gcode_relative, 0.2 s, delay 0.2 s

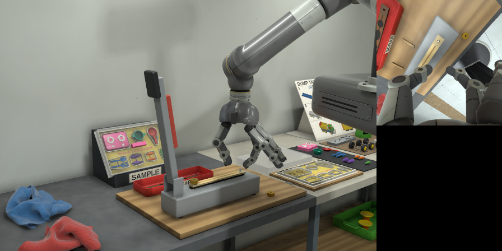R 475 197 148, 0 1 -100, -60 -80 -1, 32, tips 0 -29 175, 30 124 157, 0 27 178, -30 124 157. Camera -691 689 543, 93 -27 -23, -28 -96 1

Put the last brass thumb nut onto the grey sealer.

G91 G1 X3.3 Y-37.2 Z-2.6 A0.2 B-0.1 C17.9 S31.7
